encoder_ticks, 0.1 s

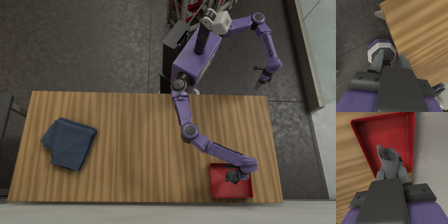R joints 105 54 80 62 -59 -110 9, 616 -489 960, 12 -18 -98, 53 -82 22, 33. L joints 92 57 87 106 -51 -87 73, 492 164 880, 0 -34 -94, -1 -94 34, 45. Torso joints 667. Base. Camera 269 -783 2274, -14 30 -94, 85 53 4
3242,2664,2953,2752,1376,800,2156,33,3091,2692,3037,3259,1470,1058,2873,45,667,0,0,2048

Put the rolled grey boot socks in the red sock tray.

3215,2663,2946,2729,1355,845,2123,33,3091,2691,3037,3259,1470,1058,2873,45,667,0,0,2048
